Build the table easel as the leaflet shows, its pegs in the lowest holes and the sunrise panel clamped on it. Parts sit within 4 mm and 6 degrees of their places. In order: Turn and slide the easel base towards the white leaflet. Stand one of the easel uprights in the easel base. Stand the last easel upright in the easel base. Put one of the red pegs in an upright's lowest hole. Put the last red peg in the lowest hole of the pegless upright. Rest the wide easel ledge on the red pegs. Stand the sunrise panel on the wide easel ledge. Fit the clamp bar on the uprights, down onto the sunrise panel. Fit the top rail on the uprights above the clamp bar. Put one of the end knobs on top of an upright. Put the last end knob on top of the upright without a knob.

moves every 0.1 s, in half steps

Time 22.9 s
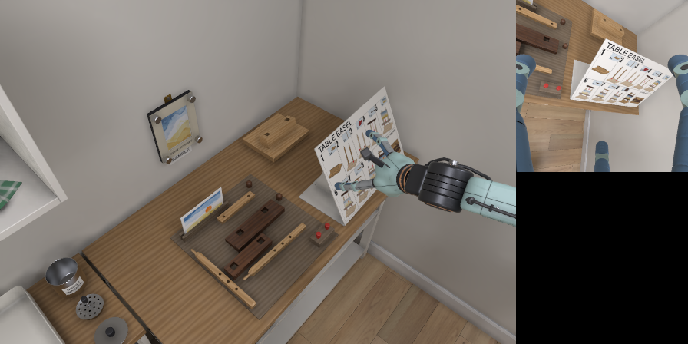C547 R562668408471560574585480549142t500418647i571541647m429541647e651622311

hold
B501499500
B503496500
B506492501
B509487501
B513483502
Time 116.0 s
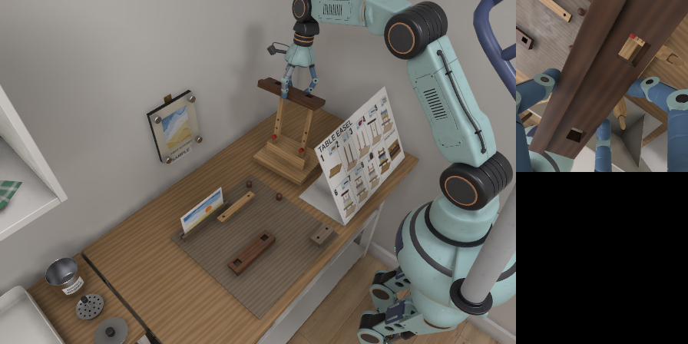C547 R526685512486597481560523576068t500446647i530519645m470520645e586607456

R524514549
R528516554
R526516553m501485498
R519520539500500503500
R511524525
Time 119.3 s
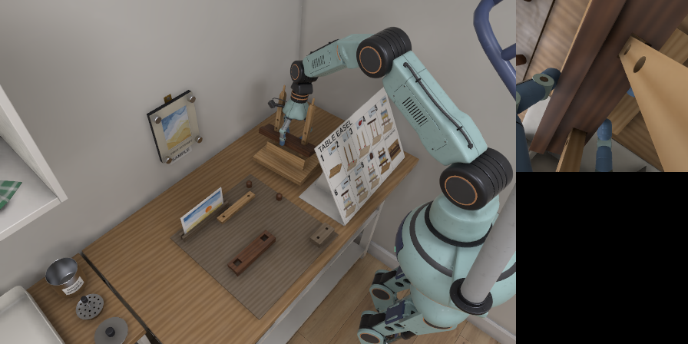C547 R525740517485597481560524576070t500444647i530521645m470522646e577629471

Rt500496500i504501500m496501500
Rt500491500i516507501m484507500
Rt500487500i525511501m475511500
Rt500494500i519509501m481508500
Rt500502500i509504500m491503500
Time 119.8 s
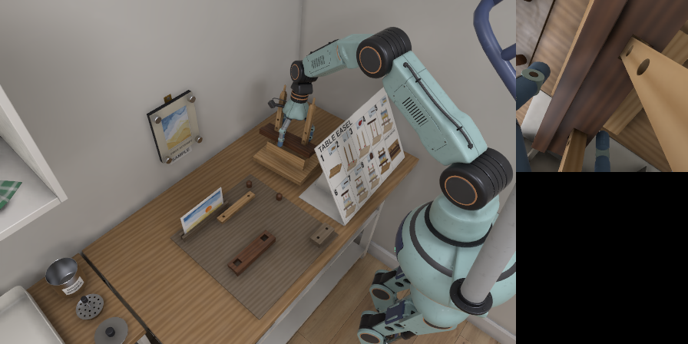C547 R525740517485597481560524576109t500432647i551530647m448531646e577629471

Rt500507500i501500500m499500500
hold
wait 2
R502492501
R503480503
R505462507
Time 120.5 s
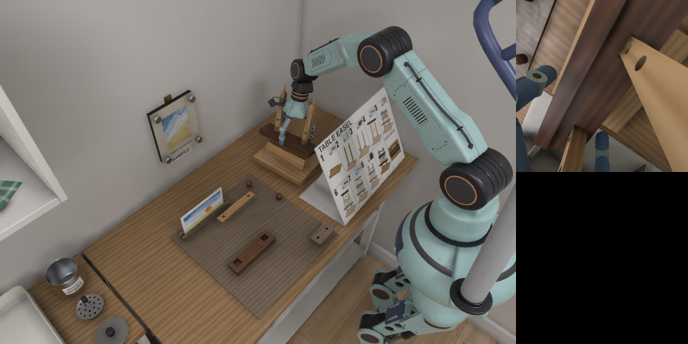C547 R525739517485597481560524576106t500439647i553531647m447531646e577628470

R507448511
R508436512
R510430513
R511426515
R511424515
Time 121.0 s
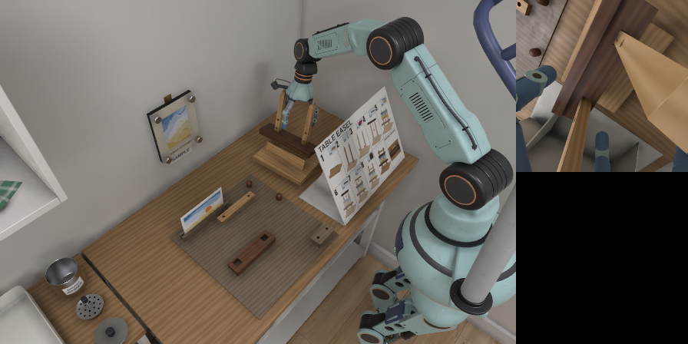C547 R528721520485597481560524576106t500439647i552531647m447531646e582621468

R510428513
R510428513
R508428515
R510428513
R510428513
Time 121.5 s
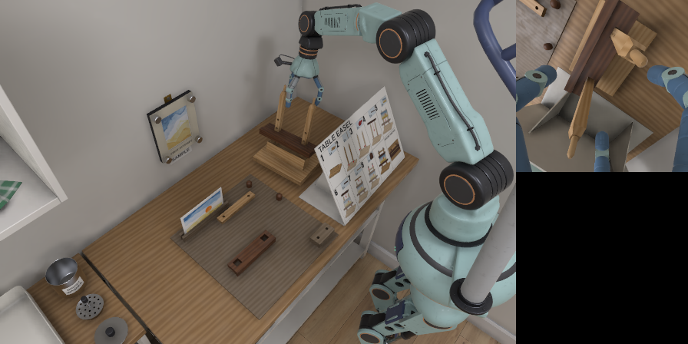C547 R531701524485597481560524576106t500439647i552531647m447531646e586616466

R507430511503496500500t500505500i495497500m506497500
R495444496509490502500t500511500i490494500m511493500
R481458479516484506500i490494500m511493500
R464478459526472509500t500507500i490494500m511494500
R449496445535462511500t500504500i490494500m511494500
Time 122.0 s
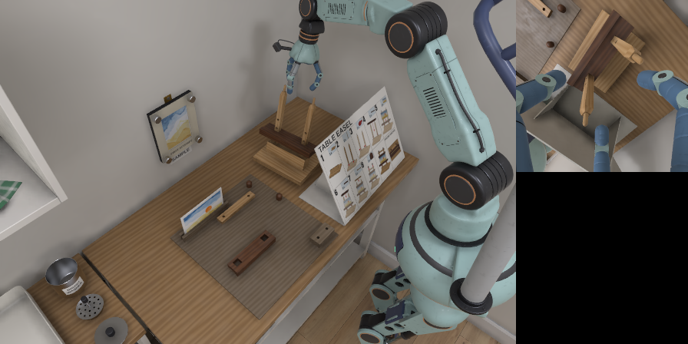C547 R527687521483598491549516586081t500450647i542524647m459524646e588607457

R441508433539456512500t500504500i490494500m510494500
R440514432541454513500t500511500i490494500m510494500
R440518432539450512500t500512500i489494500m510494500
R438524431538448511500t500512500i489494500m510494500
R438530433535448505500t500513500i489494500m510494500
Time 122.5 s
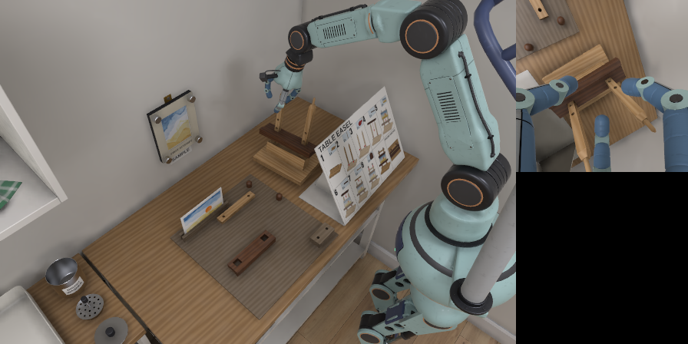C547 R511691503470594517506484598048t500464647i526515647m474515647e588597439

R437536432530446501500t500513500i495497500m504497500
R435540431527444499500t500508500i495497500m504498500
R434542430524440496500t500506500
R435542431524440494500t500504498i494496497m506497498
R434544430522442492500t500501499i499499499m501499499
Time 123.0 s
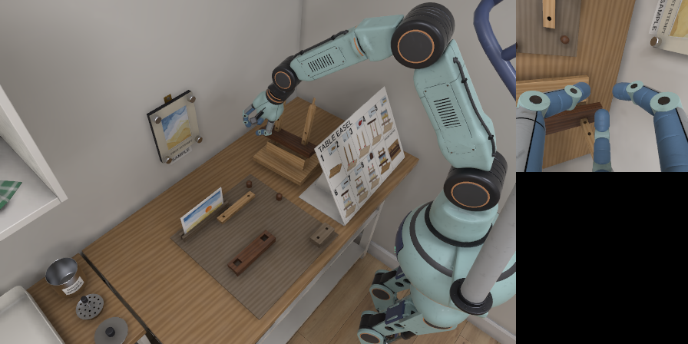C547 R494701486461590522460462583029t500477647i519511647m481511647e581599434

R434544430522442492500t500501500i501500500m500500501
R432544428522442492500t500500501m499501501
R432544428520442491500
R434546430519442487500
R434550432518444481500
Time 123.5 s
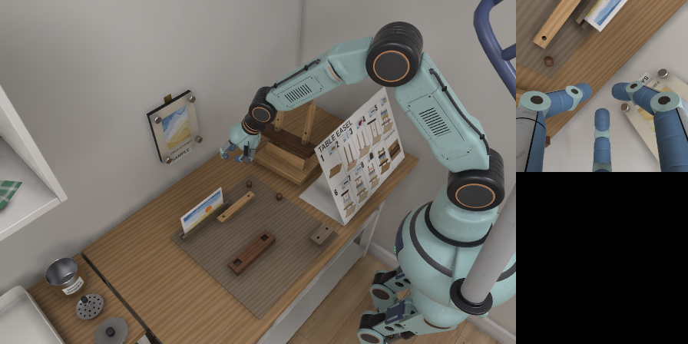C547 R476713467458589519421454541027t500478647i518510646m482511647e567608430

R434552432518444476500
R434554432517446473500
R436552436517450473500
R442550442516454474500
R450544448515458476500
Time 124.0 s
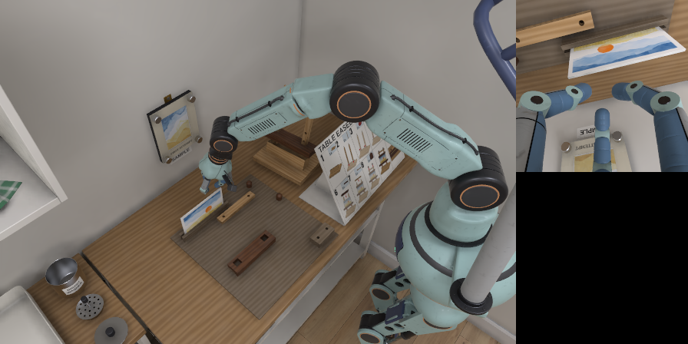C547 R457729447474595516404476484027t500479647i518510646m482511647e549627424

R465530463511472483500
R479520478505484491500
R490510490503492497500
R495504496501496498500
hold
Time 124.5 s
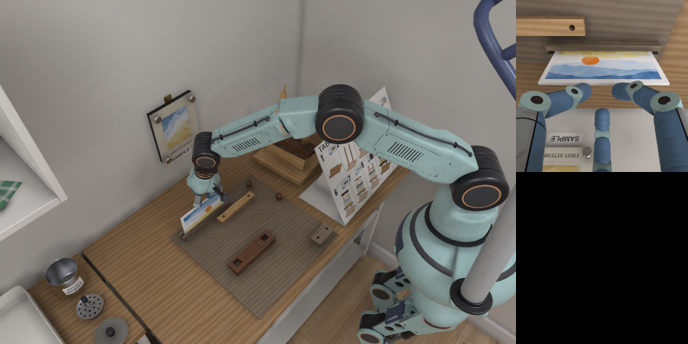C547 R452734441480596518406486468027t500479647i518510646m482511647e543637420

hold
R500500500
hold
R500502500
R498508499
R498518499
R498530499
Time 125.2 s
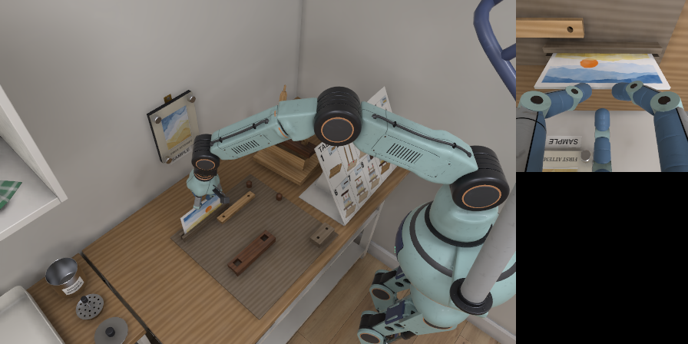C547 R452736441480596518406486468027t500479647i518510646m482511647e543638420

R498536499502502501500
R498534499
R501530498t500506500i495498500m505497500
R500522500t500504500i498499500m502499500
R500514500t500506498i493496497m507495497
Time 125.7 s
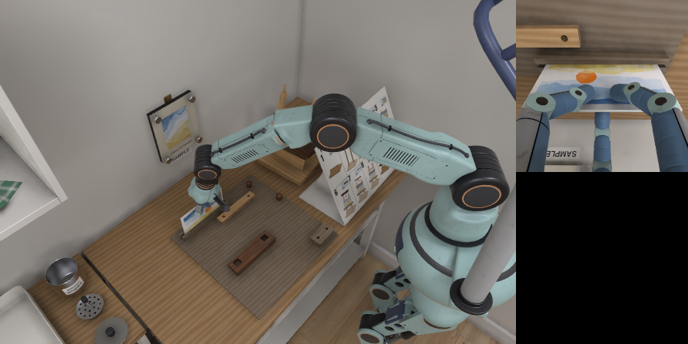C547 R452744441480596519406486469020t500483647i516509646m484509647e541643420

Rt500505500i496498500m504497500
hold
Rt500503501i498499501m502499501
Rt500505500i497498500m504498500
Rt500505500i496498500m504498500
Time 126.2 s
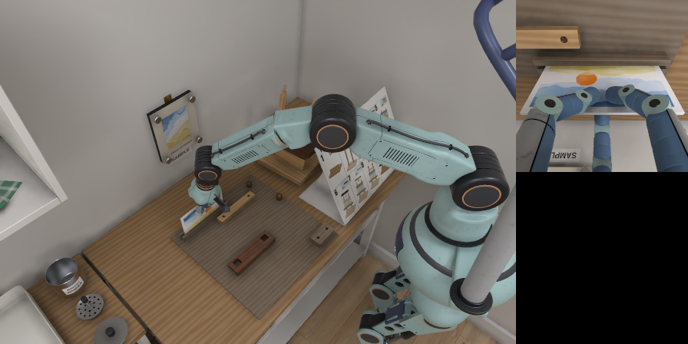C547 R452745441479596519406486469008t500489647i511506646m489507647e541643420

Rt500505500m500500499
Rt500506499i496498500m500500499
Ri496498500
Ri496497500
Rt500502499i498499499m502498499
Rt500507496i492495495m509494495
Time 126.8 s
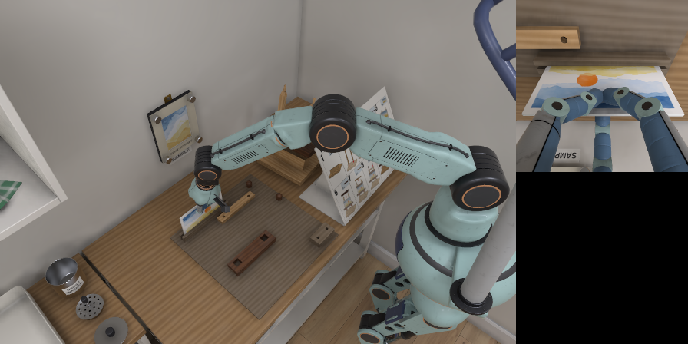C547 R452745441479596519406486469004t500493647i507504647m487508647e541643420

Rt500512493i486492490m515490491
Rt500515491i483490487m518488488
hold
Ri483491488
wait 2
R499492502
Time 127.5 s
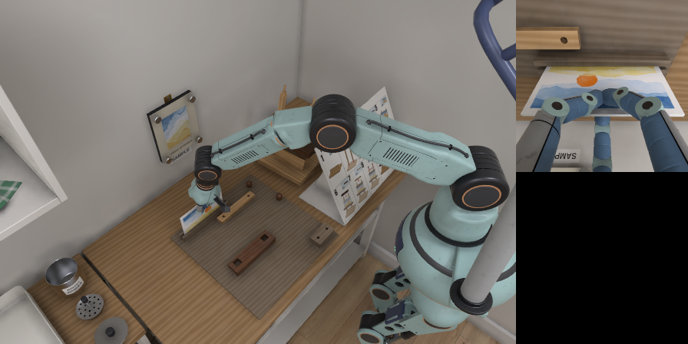C547 R452745441480596519406486469001t500495646i506503646m489507646e541643420

R499482502
R500468500
R502456501499500502500
R510448510499504504500
R521450522499508507500
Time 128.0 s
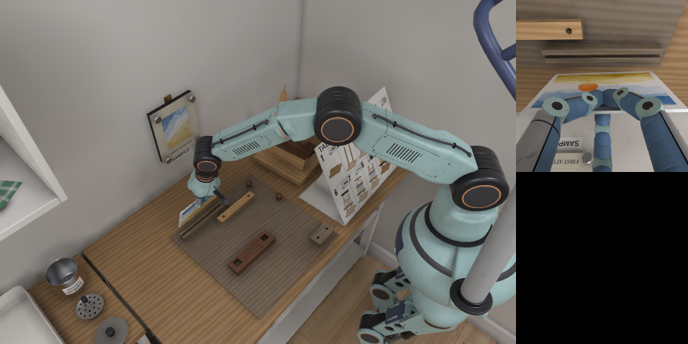C547 R452736442478596518406485470000t500495646i506504646m490507646e543637420

R537456536495514512500m516490490
R553462549493522518500
R564466561492528522500
R569468567491532524500
R569468567492532522500
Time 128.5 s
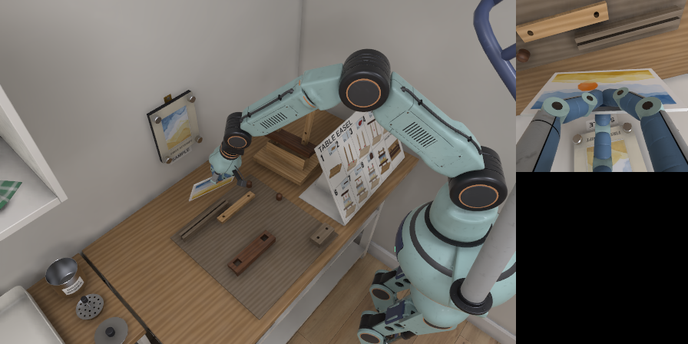C547 R466725456466592519406467492000t500495646i506504646m490507646e557617427

R567466566492532519500
R569462567493536515500
R567460566492536509500
R566456568492538506500
R564456566493538505500
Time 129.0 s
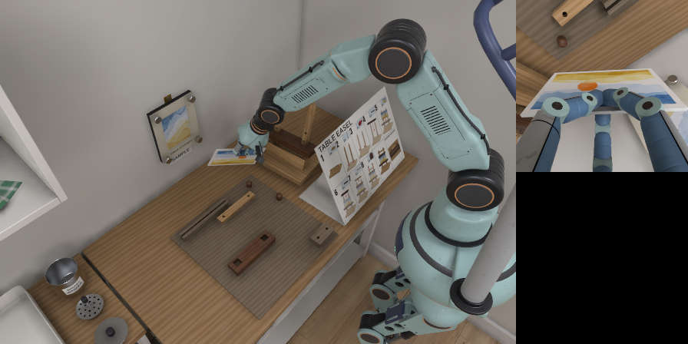C547 R484714474461589524414455525000t500495646i506504646m490507646e572605432

R564458566493540502500
R563460565492540501500
R563464565491540498500
R564470566491542492500
R562484567489542485500
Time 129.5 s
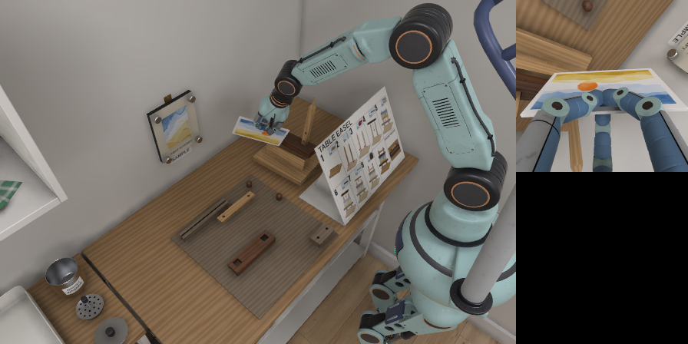C547 R503704493472591530430459559000t500495646i506504646m490507646e582599435

R557498563487542479500
R555510562485542474500
R552516559483542473500
R548520552485536474500
R538518545489530478500
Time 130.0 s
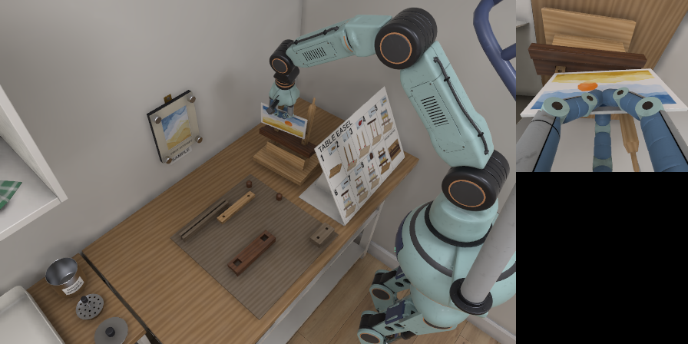C547 R517706507500597522449481584000t500495646i506504646m490507646e577607446

R527514530493522484500
R514508517495514491500
R508504509
R505502504500502497500
hold
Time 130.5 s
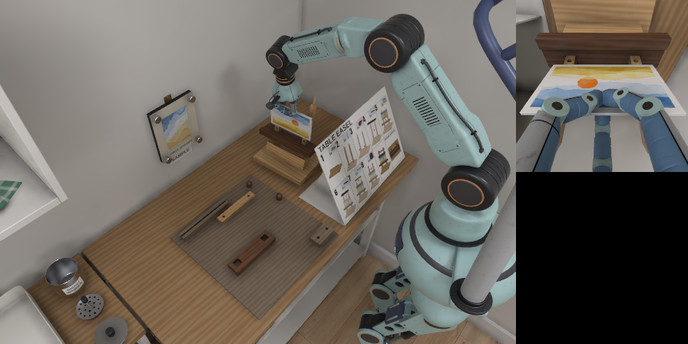C547 R523709513513598516461490592000t500495646i506504646m490507646e574612451

hold
hold
R502502501499500502500
R502504504496500505500
R503506505493500505500
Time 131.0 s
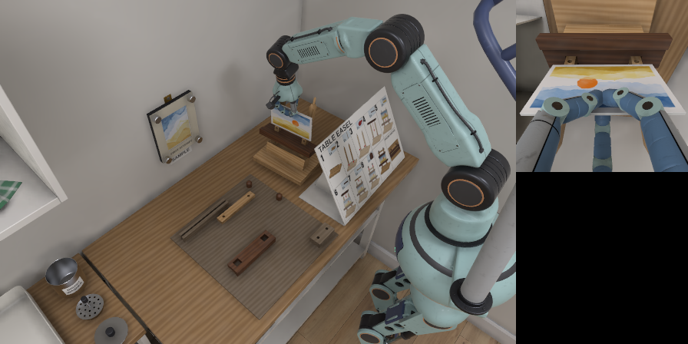C547 R523709513512598515461491592000t500495646i506504646m490507646e575612452

R505508507492500506500
R505508509491500508500
R505508507491500508500
R505508507492500506500
R505510507492500506500
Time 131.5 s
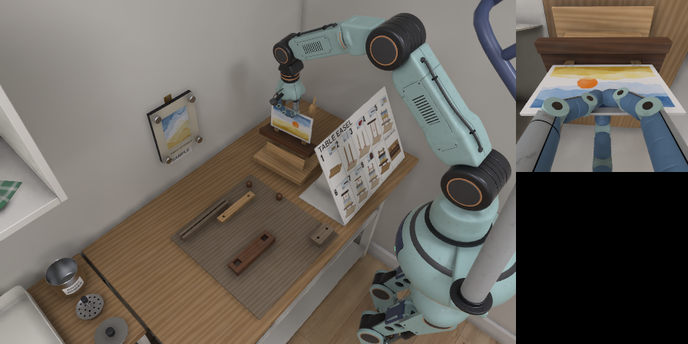C547 R524712515506600507462496592000t500495646i506504646m490507646e576613455

R505510507491500508500
R505508507491500508500
R505508507492500506500
R505510504493500505500
R503512503495500503500
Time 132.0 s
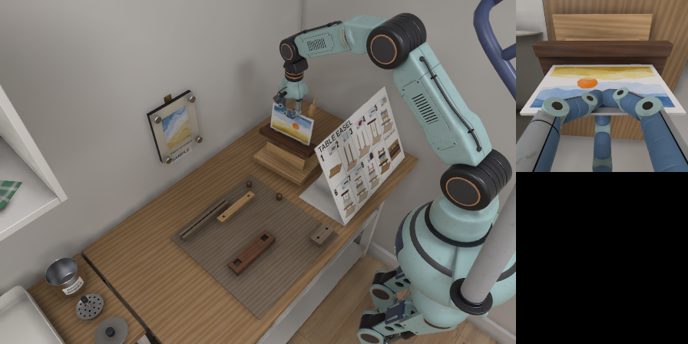C547 R525714516499600498462501592000t500495646i506504646m490507646e578615459

R502510501
R500508500499500502500
R500504500
R500500500
R500500500501500498500
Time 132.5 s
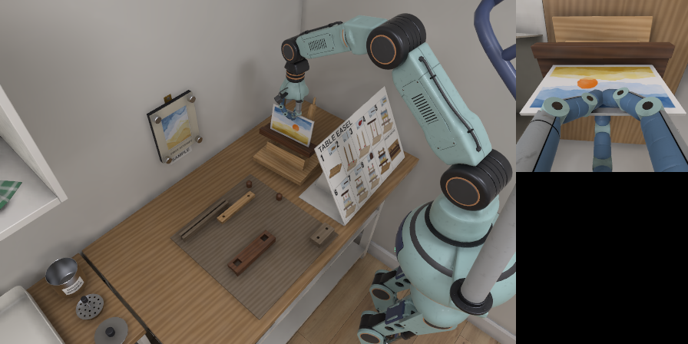C547 R525716517498600497462502592000t500495646i506504646m490507646e578616459

hold
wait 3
Rt500513493i485491490
Rt500507495i491494493m511493493
Rt500496499i501501498m502498498
Rt500489501i508505501m496501501
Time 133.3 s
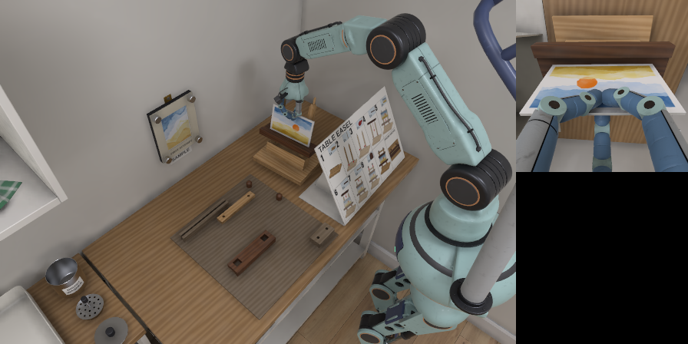C547 R525716517498600497462502592003t500492645i507504645m489506646e578616459

Rt500489501i508505502m496502501
Rt500490501i507505502m496502501
Rt500497500i503502501m498501500
hold
Rt500502500
Rt500501500
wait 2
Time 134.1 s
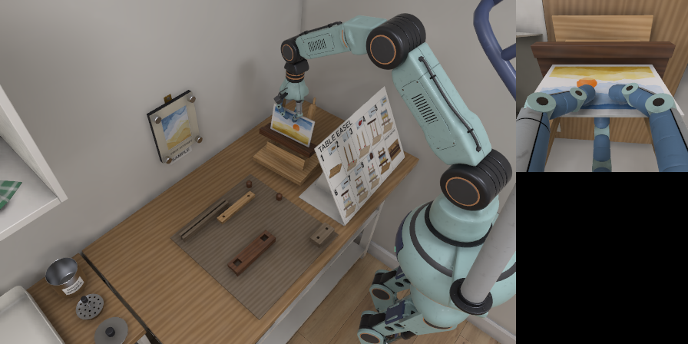C547 R525716517498600497462502592018t500483647i515509647m485508646e578616459

R502490501
R503480503
R505466504
R504454501502500501500t500494500i505503500m495503500
R497454485506498505500t500482500i516509500m485509500
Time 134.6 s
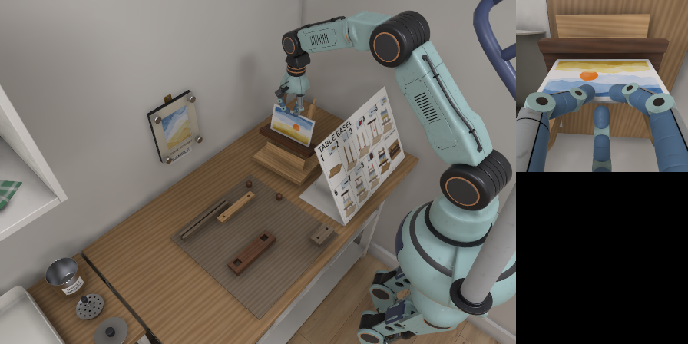C547 R526710517498600497462502592018t500483647i515509647m485508646e580613458

R491466464512496510500t500472500i525514500m475515500
R481484435518494515500t500477500i521512500
R473498413522494521500m487508500
R468512404521492522500
R468522404518490522500
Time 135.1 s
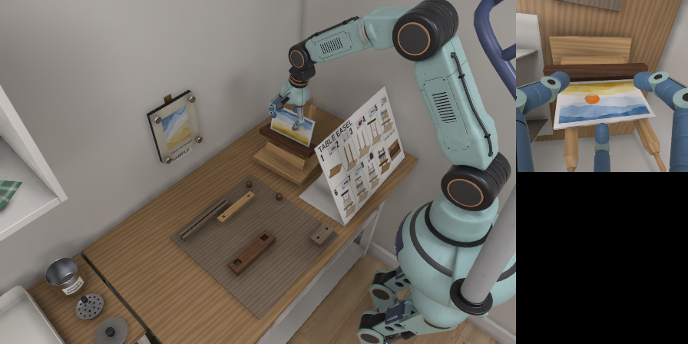C547 R521705502484598512459482589076t500453647i540523647m460523647e586599441

R467532405515488520500
R468538406510488516500
R469544409504490511500
R469550412499490507500
R469552415496488502500
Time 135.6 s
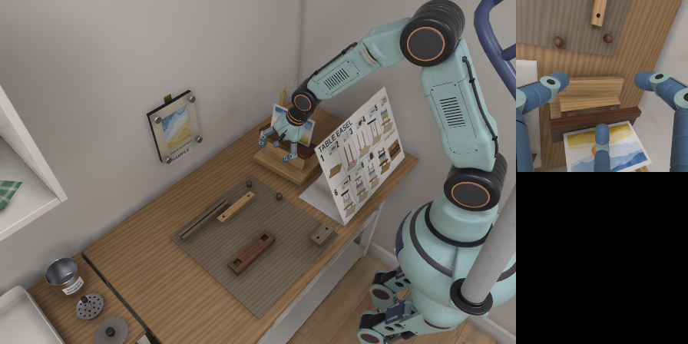C547 R512715477469593520454467583078t500453647i541524647m459524647e584596431

R468552414494488501500
R467552411494488501500
R468550414494488498500
R468550414492488494500
R466550412492488491500
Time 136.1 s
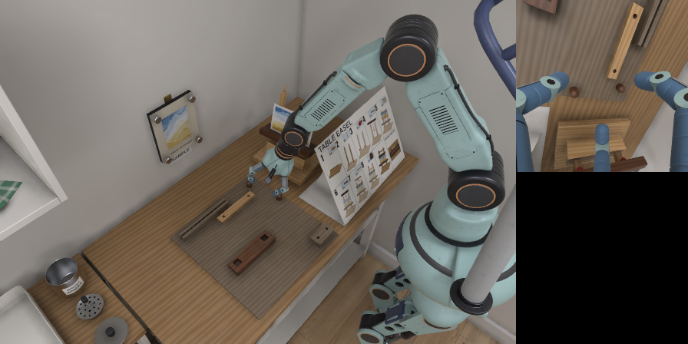C547 R502730450469594511444472578078t500453647i541524647m459524647e573602427

R465546411492488485500
R466542409491488482500
R464540408492488478500
R463538410493488474500
R467534418495490475500
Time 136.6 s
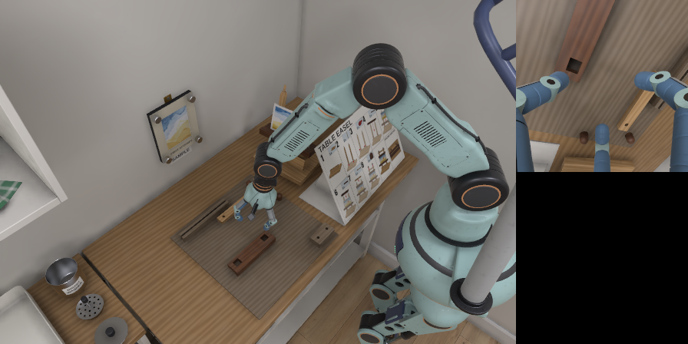C547 R493742425486599502432489572078t500453647i541524647m459524647e558614419

R470530426495490478500
R479520447498492483500
R488512467500496490500
R494506485
R497502495498500499500
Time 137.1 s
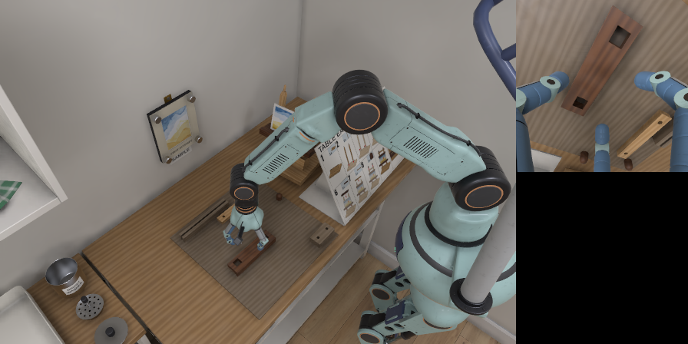C547 R489747413500600501427500569078t500453647i541524647m459524647e550623412

R498500499
hold
hold
hold
R502508501
R502518501
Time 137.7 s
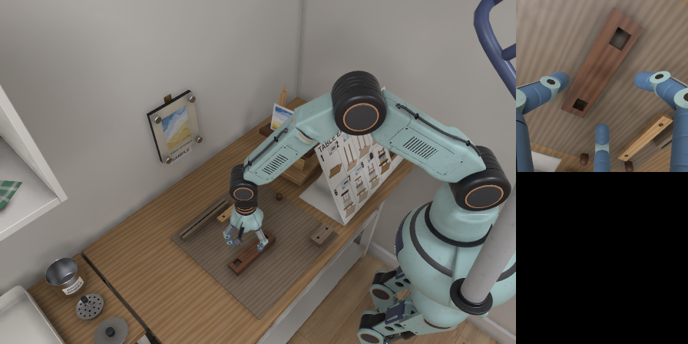C547 R489748412500600500427500569078t500453647i541524647m459524647e550623412

R502532501
R500542500
R500544500
R500542500
R502536501
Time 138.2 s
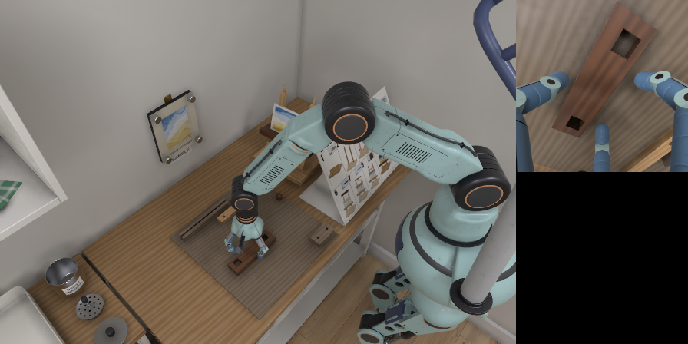C547 R489759412500600500427500569078t500453647i541524647m459524647e546630413

R502528501t500506500i495497500m505497500
R500518500t500512500i490494500m510494500
R500512500t500512500i489494500m510494500
Rt500501499i499499499m501499499
Rt500502498i497498498m503498498
Rt500507498i492494497m509494497
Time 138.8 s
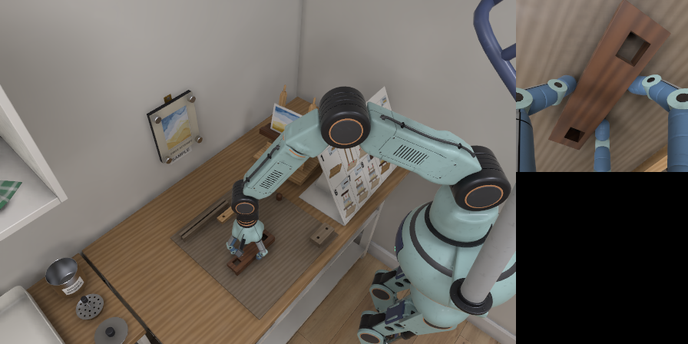C547 R489763413500600500427500569061t500461646i533519646m467520646e544633413

Rt500510497i487492496m513492496
Rt500510498i490493497m510493497
Rt500515497i490492497m509492498
Rt500516496i494492498m506491498
Ri495491498
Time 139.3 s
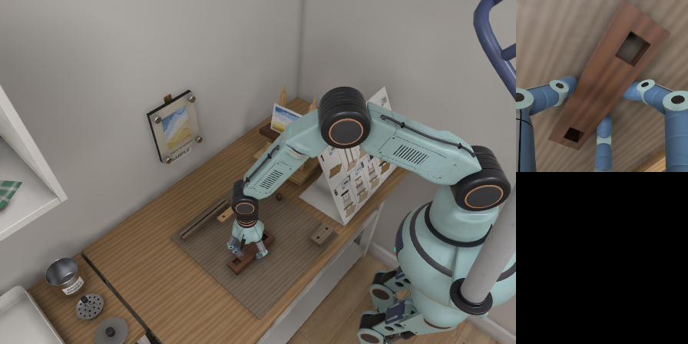C547 R489763413500600500427500569049t500463646i524518644m475518645e544633413

Rt500514497i495490498m505490498
Ri492492497m508492497
R500492500
R502480501499500502500
R504462508499502504500
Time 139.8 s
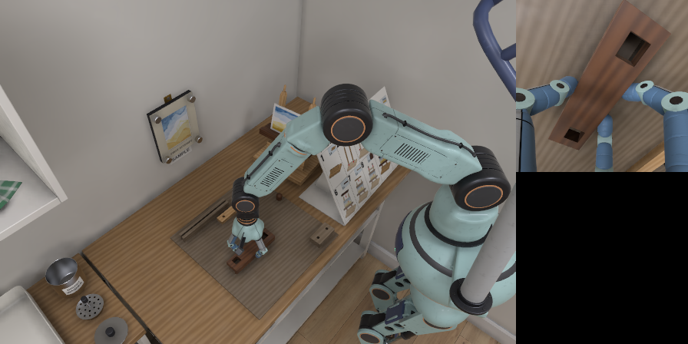C547 R489760413499600499427500569047t500463647i523518645m477518645e545631413

R509448518499508507500
R513438534499516514500
R520434551498524522500
R527430564500530526500i494491497m505491497
R531430572500534528500
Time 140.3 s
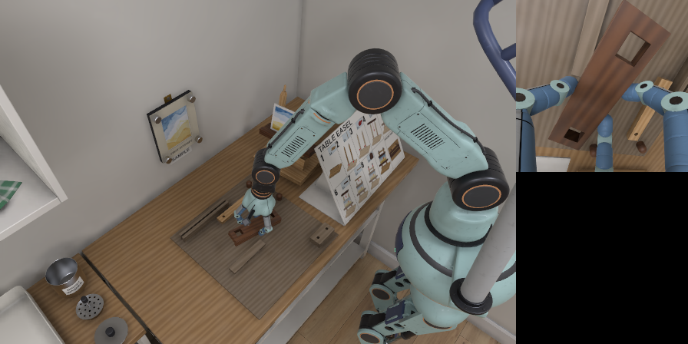C547 R493744424484599500441490580047t500463647i523518645m477518645e558615418

R532434574500536528500
R531434575501536527500m506492497
R530434577499536523500
R530434577499536517500
R528436575497534510500
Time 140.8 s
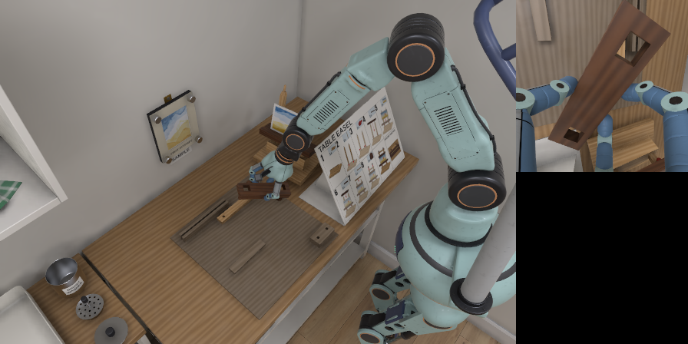C547 R502724446462592510478481596047t500463647i522518645m477518644e576599424

R528434575495534506500
R529434578493536505500
R530434577493536505500
R529434578492536504500
R527434577492534504500
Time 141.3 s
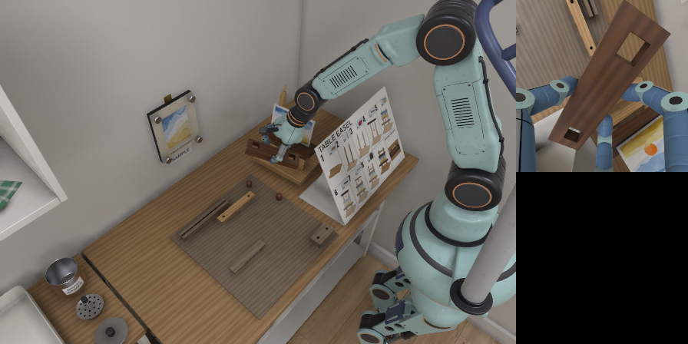C547 R509706468461591515512488599047t500463647i522518645m477518644e590592426

R527434577489534501500
R529436578485532496500
R529442584478532489500
R528448588472532484500
R528456591468530482500
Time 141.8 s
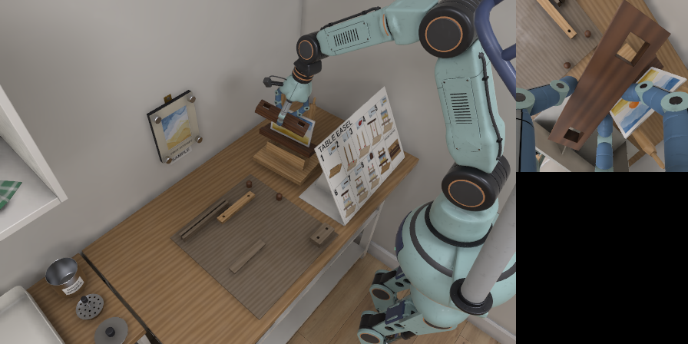C547 R517691488471595509538503592047t500463647i522518645m477518644e594592432

R530464592464528481500
R530472590464524481500
R527478577467520483500
R518486554476514488500
R510492529488506493500
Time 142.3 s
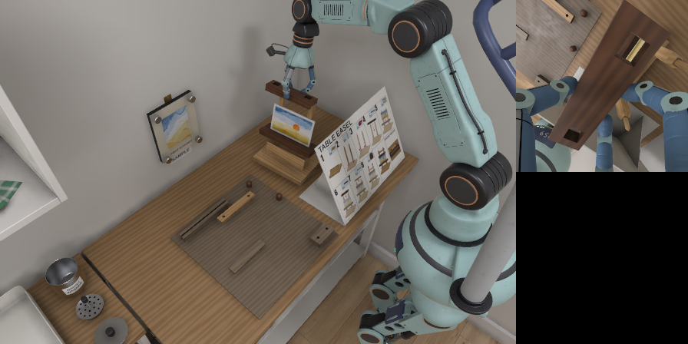C547 R524684509486598483558522578047t500463647i522518645m477518644e587605452

R505496512495502496500
R502496507
R502498504498500499500
hold
hold
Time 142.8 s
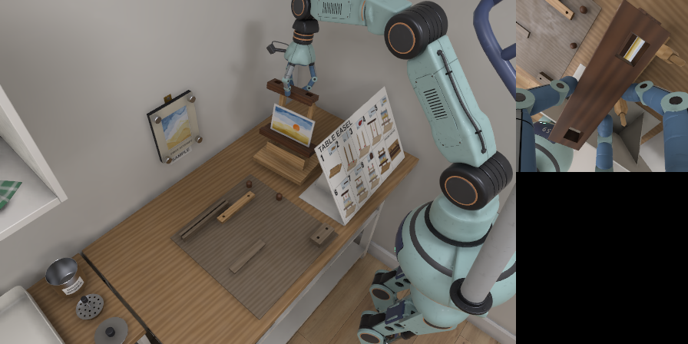C547 R525683511488597481559523578047t500463647i522518645m477518644e586607455

hold
R502502507
R509506518500500503500
R517508532
R523510545502500504500
R523514550
